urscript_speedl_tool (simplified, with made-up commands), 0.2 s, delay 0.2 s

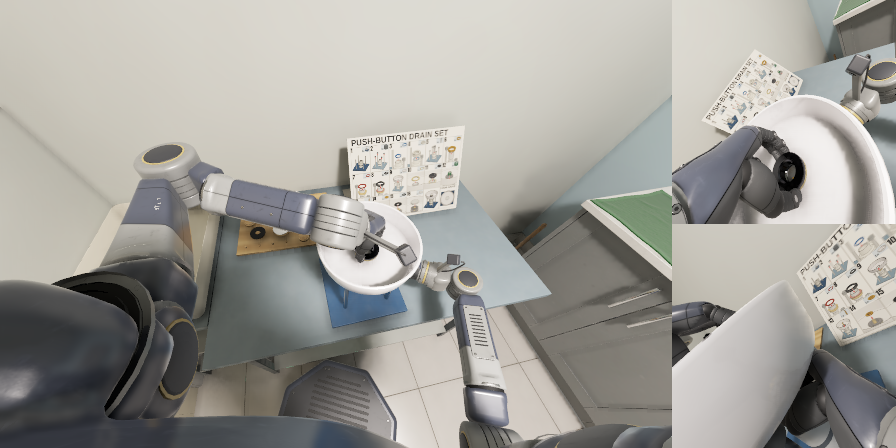R 79 526 287, -97 14 -20, -21 0 98, 14, tips 15 28 124, 15 67 125, 7 46 63, -10 43 56, -22 42 51. L 73 453 285, -1 100 0, -53 0 -85, 50, tips 16 -15 124, 24 -81 125, 6 -80 125, -9 -40 59, -21 -40 54. Base. Head 13 52. Camera 664, 0 79 62, 100 0 0

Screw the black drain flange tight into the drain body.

right: speedl(in_tool([0.000, 0.000, 0.000, 0.00, 0.00, 0.00]), a=5)
right: rq_move(254)
right: set_thumb([0.000, 0.000, 0.000])
right: set_index([0.000, 0.000, 0.000])
right: set_middle([0.000, 0.000, 0.000])
right: set_ring([0.000, 0.000, 0.000])
right: set_little([0.000, 0.000, 0.000])
left: speedl(in_tool([0.000, 0.002, 0.000, 0.00, -0.01, 1.49]), a=5)
left: rq_move(159)
left: set_thumb([0.000, 0.005, 0.000])
left: set_index([0.000, 0.000, 0.000])
left: set_middle([0.000, 0.000, 0.000])
left: set_ring([-0.003, -0.005, 0.003])
left: set_little([-0.001, -0.005, 0.000])
set_base([0.000, 0.000, 0.00])
set_head([0.00, 0.00])
